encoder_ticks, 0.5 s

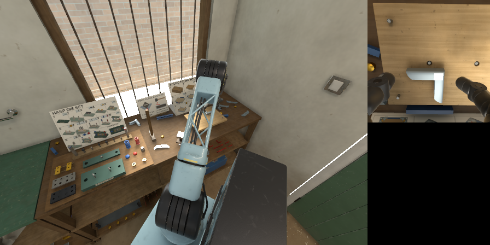R joints 78 52 1 68 -1 60 -131, 246 -820 131, 0 0 -100, 58 81 0, 97, tips 0 -66 176, 30 123 158, 0 54 178, -30 123 159. Torso joints 470. Base. Head -61 42. Camera -20 130 847, 36 -65 -67, -88 -48 0
2934,2641,2064,2822,2032,2730,558,97,0,-66,176,30,123,158,0,54,178,-30,123,159,470,0,0,2048,1351,2529

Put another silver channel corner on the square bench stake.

2804,2599,1971,2890,2109,2707,957,92,0,-61,176,30,125,157,0,55,178,-30,125,156,469,0,0,2048,1351,2529
